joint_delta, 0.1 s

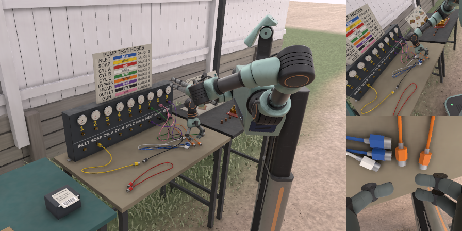R joints -23 55 112 63 -87 167, 286 -385 58, -18 19 -97, -87 -49 7, 28, tips 0 -23 129, 12 22 130, -12 22 130. L joints 2 137 135 36 50 133, 351 99 554, 4 -94 -34, -91 11 -40, 126, tips 0 102 126, 12 -103 129, -12 -103 129. Torso joints 828. Base. Camera 432 1275 981, 0 -91 -42, -100 -2 3

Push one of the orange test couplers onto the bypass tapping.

R496494505493499503499t500499500i500501500m500500500 L501499500499500501500t500500500i500500500m500500500 B500500500
